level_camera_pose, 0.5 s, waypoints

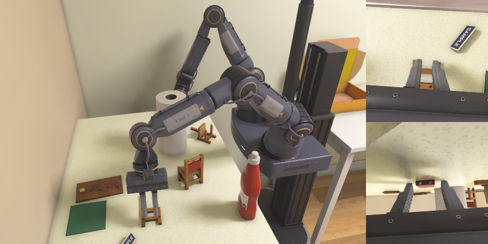R -59 671 1111, -26 56 -79, 95 0 -32, 48. L -103 638 538, 6 93 -37, -99 0 -15, 18. Base. Camera 686, -1 53 85, 100 2 0
R485668528474556421595500468048 L474659384506593463401500485018 B500500500

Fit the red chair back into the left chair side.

R485668528474556421595500468009
